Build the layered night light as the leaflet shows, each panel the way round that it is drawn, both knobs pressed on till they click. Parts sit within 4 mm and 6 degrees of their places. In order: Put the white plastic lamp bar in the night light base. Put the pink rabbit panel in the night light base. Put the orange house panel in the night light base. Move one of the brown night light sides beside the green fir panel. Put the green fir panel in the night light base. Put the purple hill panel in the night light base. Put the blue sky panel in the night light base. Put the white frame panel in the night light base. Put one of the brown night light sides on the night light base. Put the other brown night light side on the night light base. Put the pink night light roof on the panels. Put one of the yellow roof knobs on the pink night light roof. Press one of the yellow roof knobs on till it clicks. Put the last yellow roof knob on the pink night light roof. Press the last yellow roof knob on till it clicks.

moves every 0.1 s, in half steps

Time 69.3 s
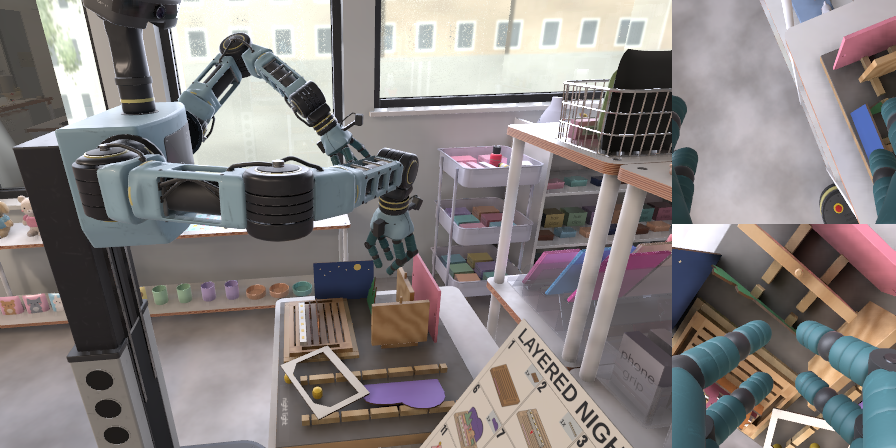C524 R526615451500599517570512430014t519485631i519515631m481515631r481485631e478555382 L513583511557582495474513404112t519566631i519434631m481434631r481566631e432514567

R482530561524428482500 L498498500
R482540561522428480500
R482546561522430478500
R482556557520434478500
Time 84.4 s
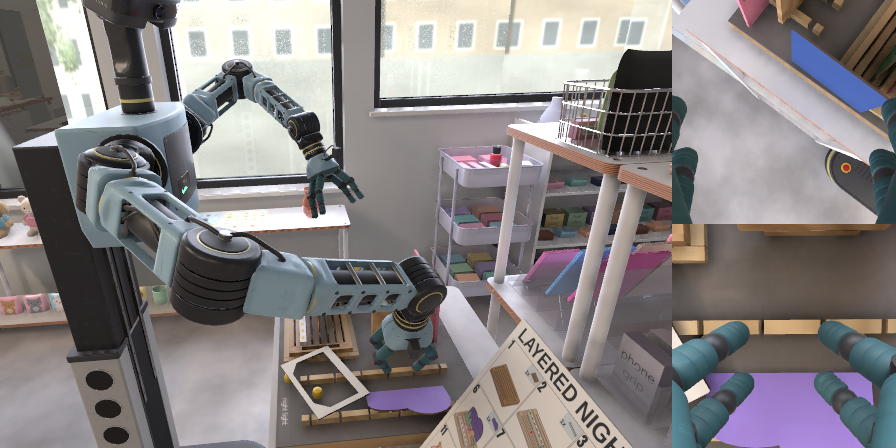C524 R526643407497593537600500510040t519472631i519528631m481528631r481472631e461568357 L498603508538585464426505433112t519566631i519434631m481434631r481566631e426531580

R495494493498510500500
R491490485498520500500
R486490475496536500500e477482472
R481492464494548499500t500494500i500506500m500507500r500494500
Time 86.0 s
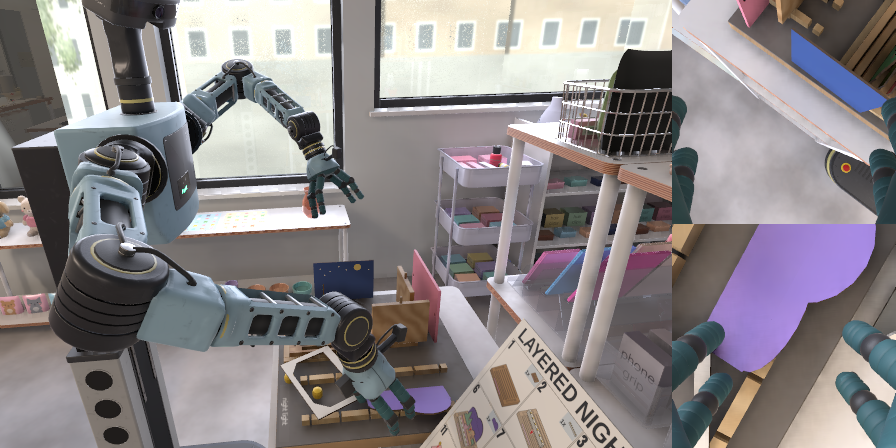C524 R516649385532593520558498418069t519457631i519543631m481542631r481457631e440563340 L498603508538585464426505433112t519566631i519434631m481434631r481566631e427531580

R498518500
R496516500
R496510502
R500504502
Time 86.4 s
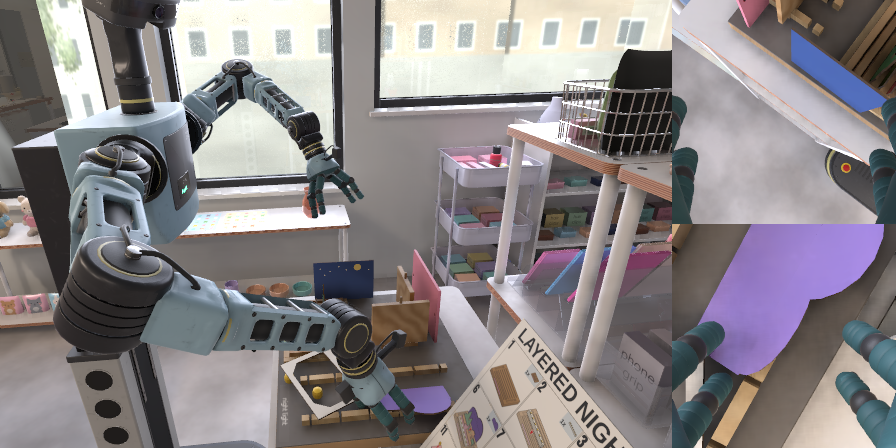C524 R516652385532593520558497418069t519457631i519543631m481542631r481457631e440564341 L498603508538585464426505433112t519566631i519434631m481434631r481566631e426531580

R506500503
R510500503
R514498503
R516498502
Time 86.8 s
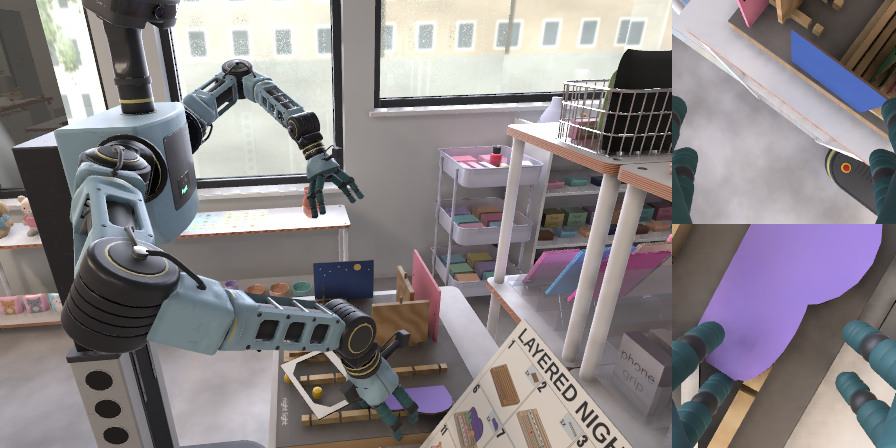C524 R518652385532593520558497418069t519457631i519543631m481542631r481457631e442564341 L498603508538585464426505433112t519566631i519434631m481434631r481566631e426531580

R518498502
R516498502
R510498503
hold
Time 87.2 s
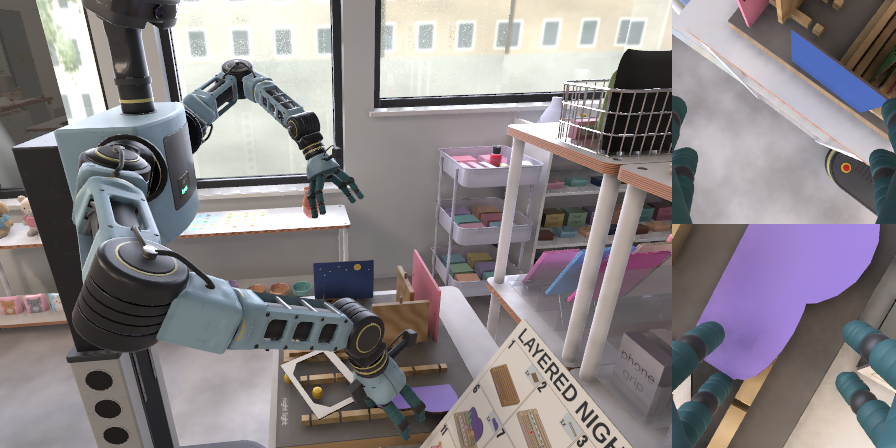C524 R521652386532593520558498418069t519457631i519543631m481542631r481457631e444565342 L498603508538585464426505433112t519566631i519434631m481434631r481566631e426531580

R496492500
R492484499
R492470499
R494462499
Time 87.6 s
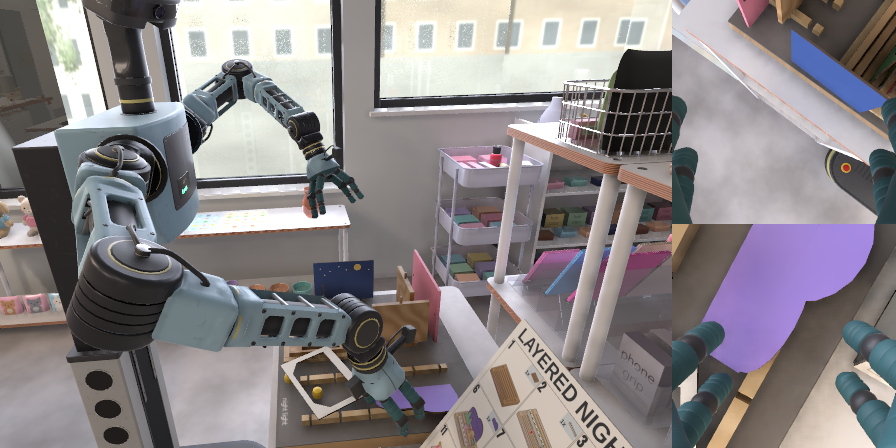C524 R520649386532593519558497418069t519457631i519543631m481542631r481457631e443564342 L498603508538585464426505433112t519566631i519434631m481434631r481566631e426531580

R496458502
R496462502
R498472502
hold
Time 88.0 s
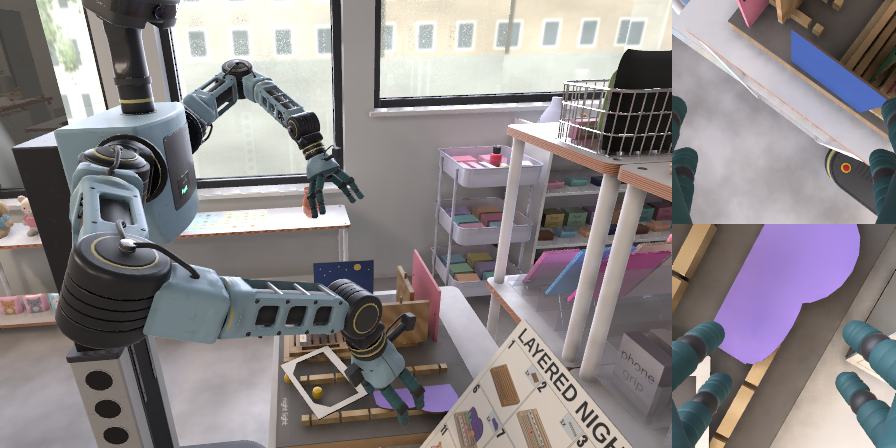C524 R520644386532593519558497418069t519457631i519543631m481542631r481457631e441562341 L498603508538585464426505433112t519566631i519434631m481434631r481566631e426531580

hold
R498498500
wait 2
R504494500504508498500 L501490508502498498500
R512490501508516497500t500507500i500493500m500494500r500506500 L505480515507496495500
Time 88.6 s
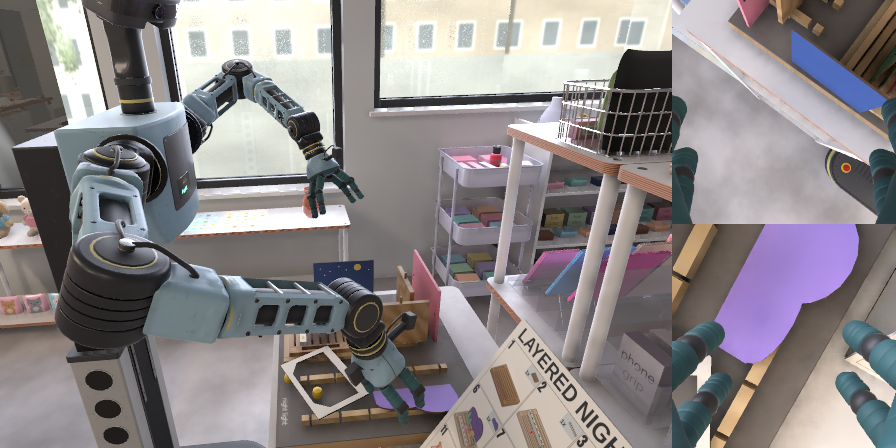C524 R520643386532593520557498418069t519457631i519543631m481542631r481457631e440562341 L498603508538585464426505433112t519566631i519434631m481434631r481566631e426531580

R520488502515524495500t500513500i500487500m500488500r500512500 L513474529513492491500
R524492504519530494500t500512500m500488500r500512500 L520474542519486488500
R528496505521534492500t500512500i500488500m500488500r500512500e506500503 L528476559526482484500
R532498503523536492500t500501500i500498500m500498500r500502500e510502505 L533480570532478483500
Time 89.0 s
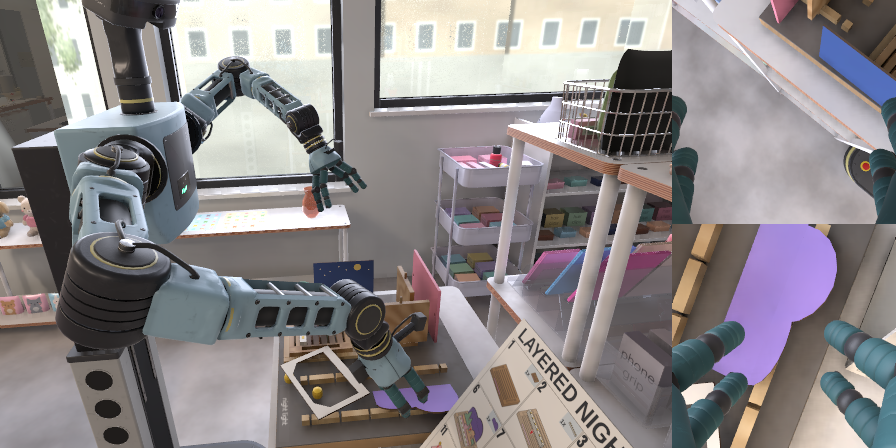C524 R524642386538590523543504410044t519471631i519530631m481531631r481469631e441562341 L502599514545585474431516429112t519566631i519434631m481434631r481566631e424528580

R534500503525536492500t500506499i500490498m500490498r500510498e510502505 L537484576536476483500
R532504503525536492500t500504500i500495500m500495500r500505500 L539492576536476483500
R532508503527536493500 L534500566532478485500
R530510503527536493500t500504499i500494499m500494499r500506499 L525506549525484488500
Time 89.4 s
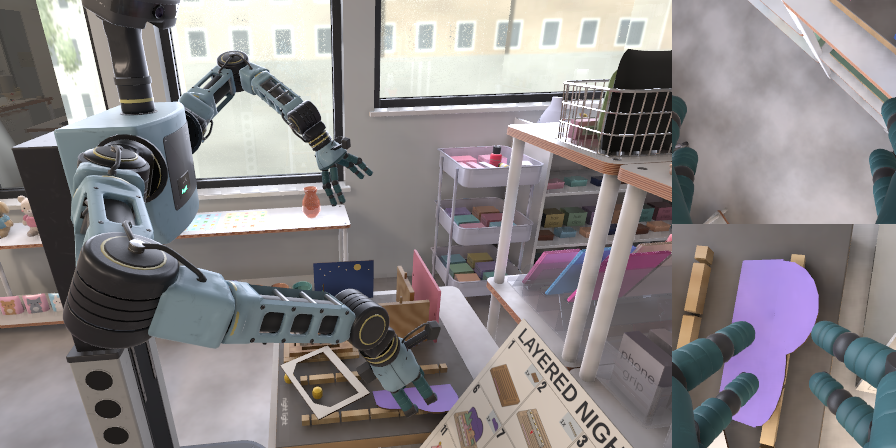C524 R530643387547584526524516404032t519476631i519524631m481524631r481475631e442563341 L509597527555583497443535426112t519566631i519434631m481434631r481566631e425525578

R528516503525532492500t500512496i500482494m500481494r500519494 L513506529517490494500
R522518504521526494500t500503500i500495499m500495499r500505499
R512514501t500497502i500505502m500505502r500495502
R504506502506508499500 L498500504
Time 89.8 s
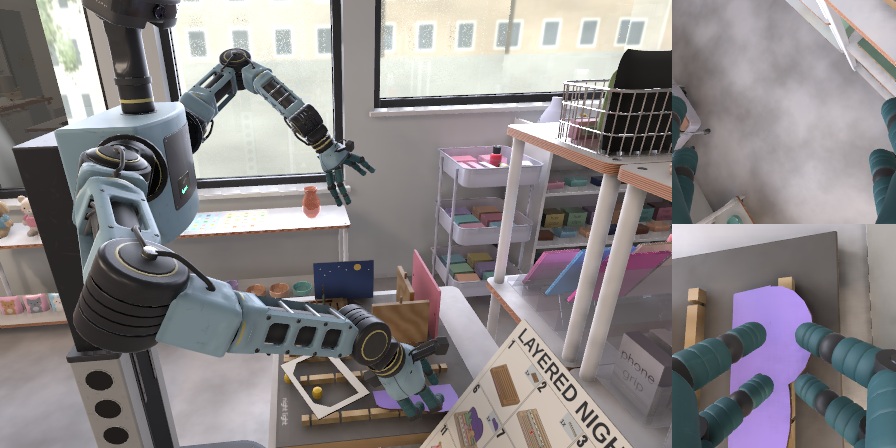C524 R534645387553580529511527404016t519482629i519514628m481514628r481485628e444565343 L511598530557582505447542426112t519566631i519434631m481434631r481566631e427524576

Rt500496501
hold
Rr500499500
hold
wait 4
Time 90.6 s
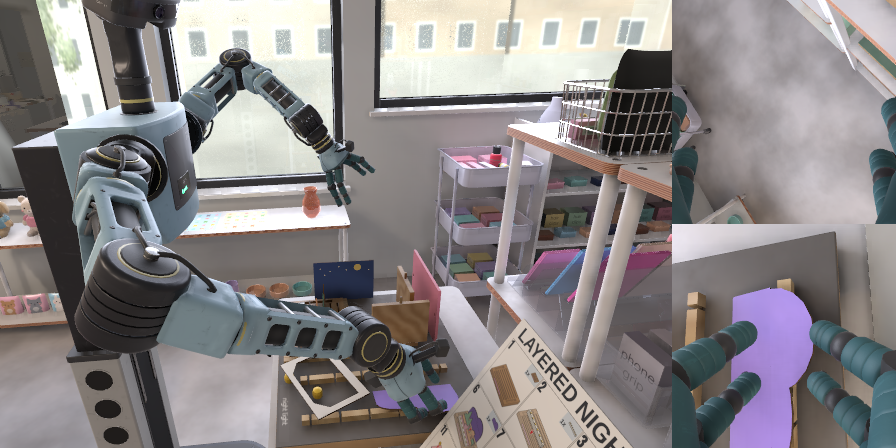C524 R535646387554579529509529405030t519477631i519523631m481523631r481477631e444565343 L511598531557582505447542426112t519566631i519434631m481434631r481566631e427524576

R498508500500500498500
R498518500500498496500
R498524500
R498522502 L498500502
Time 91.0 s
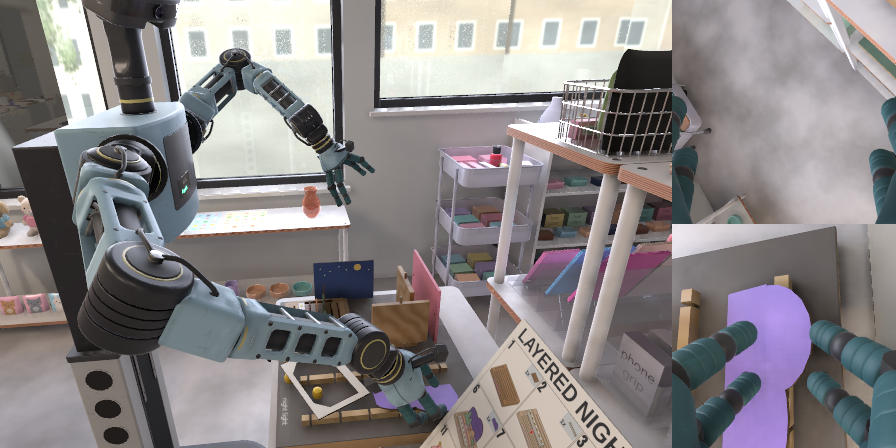C524 R535649387555578529510529405030t519477631i519523631m481523631r481477631e444566343 L511598531557582505447542426112t519566631i519434631m481434631r481566631e427524576

R498514500
R498508502
R503504510
R508502517
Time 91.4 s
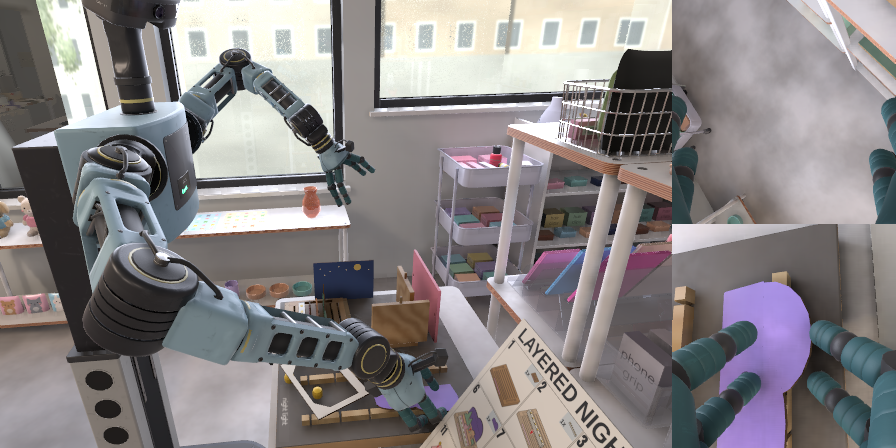C524 R535650387555578529510529405030t519477631i519523631m481523631r481477631e445567344 L511598531557582505447542426112t519566631i519434631m481434631r481566631e427524576

R508502517
R503500508
R500496504
R500492504
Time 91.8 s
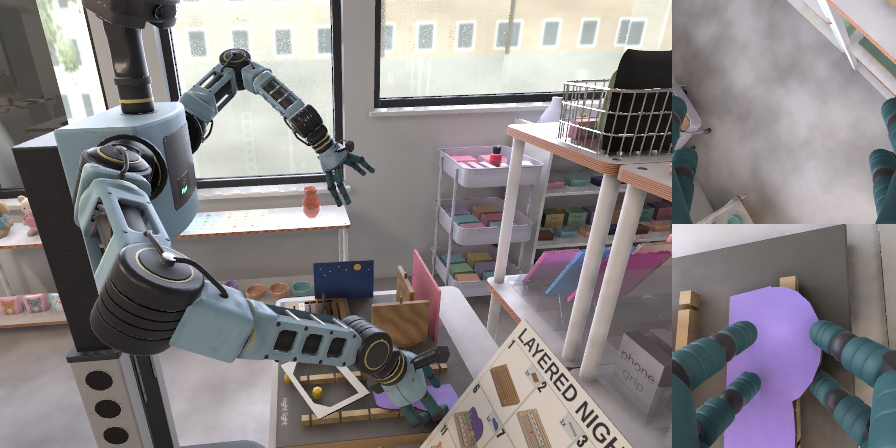C524 R536650389555578529510529405030t519477631i519523631m481524631r481477631e446568345 L511598531557582505447542426112t519566631i519434631m481434631r481566631e427524576

R500488504
R498484504498500500500
R495482506
R495480506
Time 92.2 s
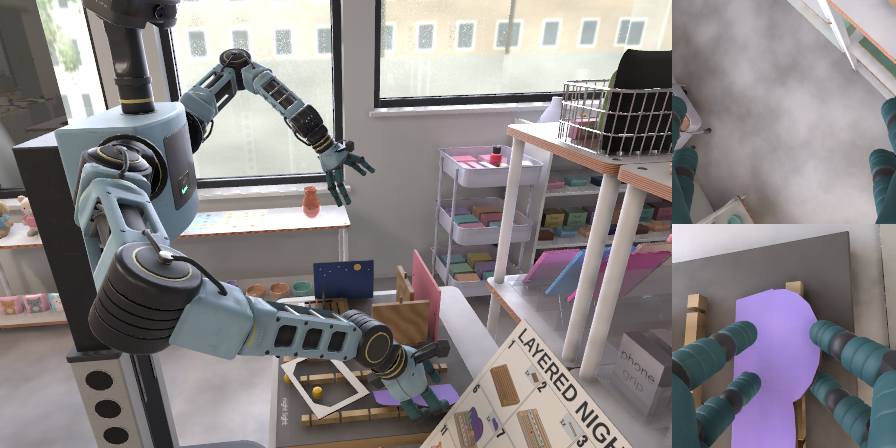C524 R537648390555578529510528405030t519477631i519523631m481524631r481477631e446567344 L511598531557582505447542426112t519566631i519434631m481434631r481566631e427524576

R497478508
R497476510498500500500
R497474514496500500500
R496472518
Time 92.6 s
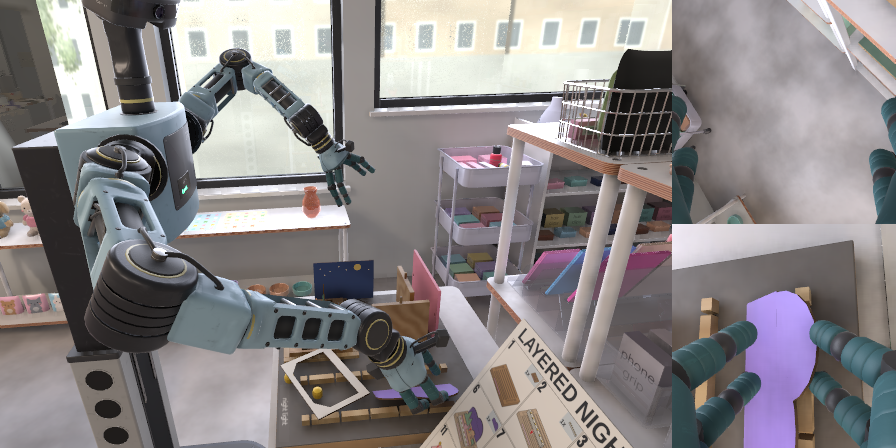C524 R536644391555579528510527404030t519477631i519523631m481524631r481477631e446566344 L511598531557582505447542426112t519566631i519434631m481434631r481566631e427524576

R496472522496500500500
R496472522494500499500
R496476526492500499500
R498478526492500499500
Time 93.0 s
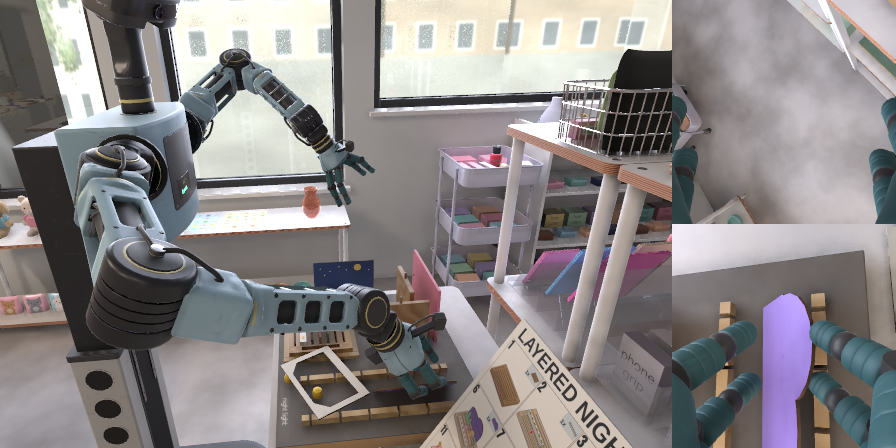C524 R536641394555579525510524403030t519477631i519523631m481524631r481477631e446565344 L511598531557582505447542426112t519566631i519434631m481434631r481566631e427524576

R497482528492500499500
R499484528492500499500
R499488528490500497500
R500492524488500497500
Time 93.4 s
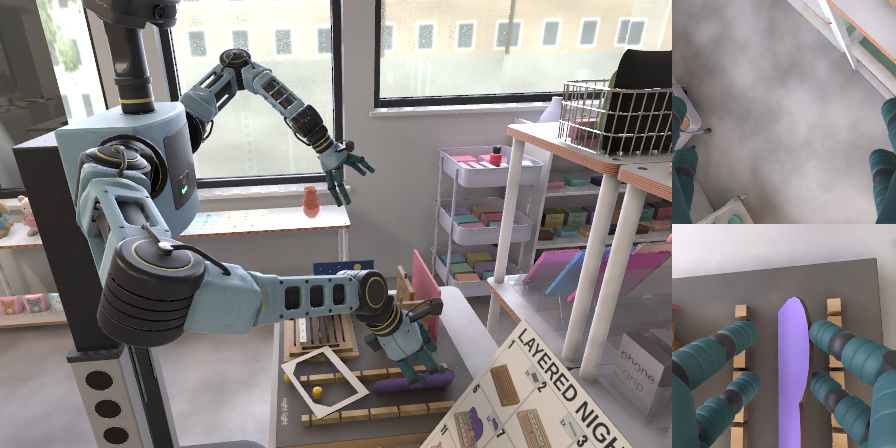C524 R536638399556580521510518402030t519477631i519523631m481524631r481476631e448565345 L511598531557582505447542426112t519566631i519434631m481434631r481566631e427524576

R498496518
R497498510494500499500
R498498504
hold
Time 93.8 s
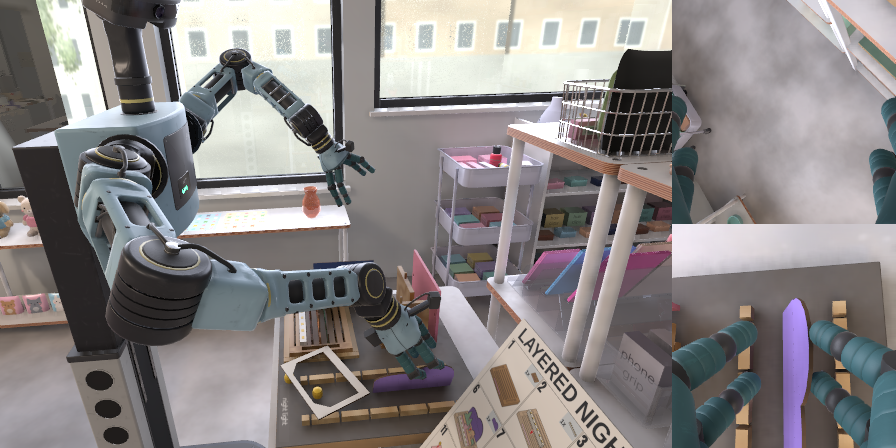C524 R536638401556581518510515402030t519477631i519523631m481524631r481476631e449566346 L511598531557582505447542426112t519566631i519434631m481434631r481566631e427524576

hold
hold
Rt500505500i500495500m500494500r500505500
hold
Rt500505500i500495500m500494500r500505500
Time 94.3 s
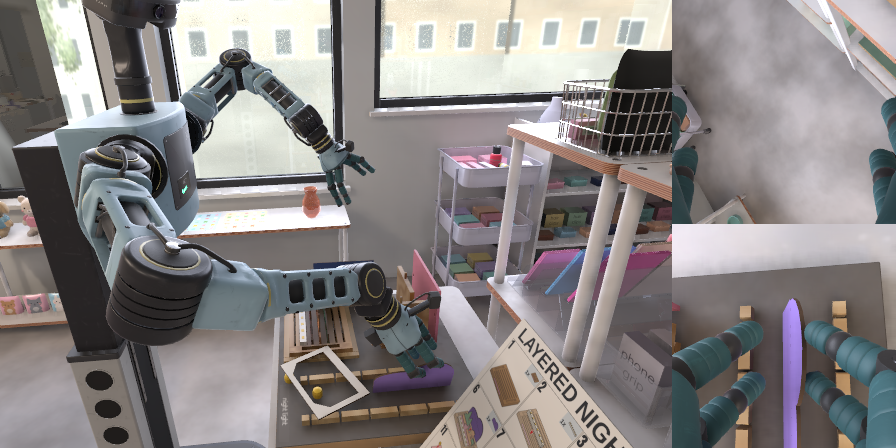C524 R536638401556581518510515402024t519480631i519520631m481520631r481479631e449566346 L511598531557582505447542426112t519566631i519434631m481434631r481566631e427524576

Rt500505500i500495500m500494500r500505500
Rt500505500i500495500m500494500r500505500
Rt500505500i500495500m500494500r500505500
Rt500505500i500495500m500494500r500505500
